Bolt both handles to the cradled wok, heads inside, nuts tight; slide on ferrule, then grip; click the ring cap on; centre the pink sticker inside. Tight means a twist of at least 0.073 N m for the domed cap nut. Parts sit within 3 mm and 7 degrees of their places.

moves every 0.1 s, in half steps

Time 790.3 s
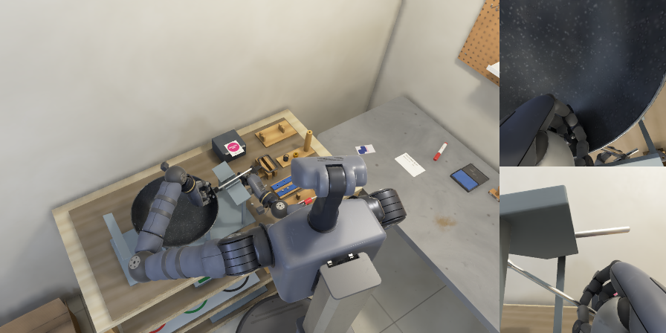C552 R488848495418549531487432572000t518539605i519554607m507545563r489543556l478542551e608839443 L465830474570546555526412540000t518462605i520449606m507456567r490459560l479460554e421801381

R499496502472480479500 L500504500533524528500
R497500501470480478500 L501502503534524526500t500498500i500502500
R498502499470480478500 L502502501534524526500t500497500m500499499r500499499l500500499
R500500500467478476500 L500502500540524529500t500497499i500503499m500499498r499499498l500499499
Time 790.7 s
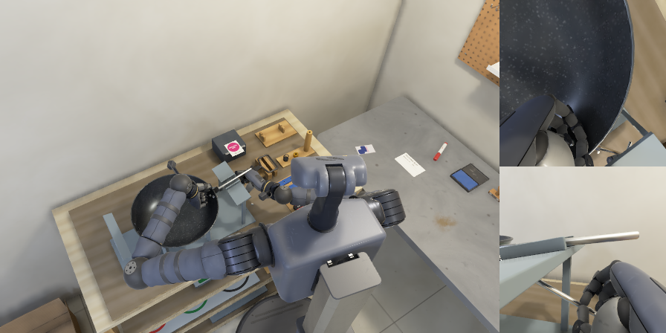C552 R488849494425565507466452581000t518540605i519554607m507545563r489543556l478542551e612827461 L465830474571546554549413510000t518461604i520449606m507456567r490459559l479460554e420799375

R499500502462476472500 L502502501544528533500t501496499i501504499m500499498l500499498
R501500503461474469500 L501502503545532536500m500500498r500499498
R501500503466478474500 L501500503541528531500t501496499m500500498r500499498
R501498503474484480500 L501500503531520523500t500495498l500500499
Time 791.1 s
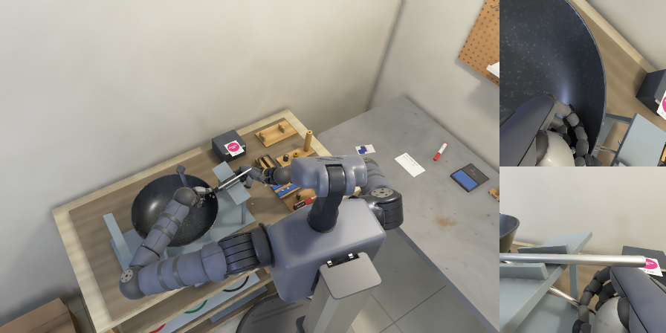C552 R488849493440577477445482582000t518540605i519554607m507545563r489543556l478542551e610804482 L465831474571546553566431472000t518461605i520450606m507455564r490457557l478459552e419796366

R502500501479488484500e473412545 L504500502523514517500i500504498
R502498501482488487500 L504500502521512516500
R500500500482488485500 L502502501519514515500
R498500499482488485500 L502502501519514515500t501495498m500499499
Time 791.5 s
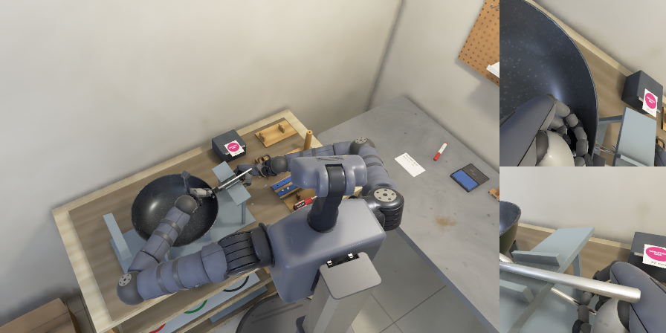C552 R489850493452578461437500577000t518540605i519554607m507545563r489543556l478542551e603786490 L465831474571546553570446454000t517461605i520450606m507455563r490457556l478459551e418794362

R500498500482488487500 L501502503519512515500r500500499
R500498504489494491500 L504502502515508511500
R501498507495498496500
R503500499 L503500503l500499500
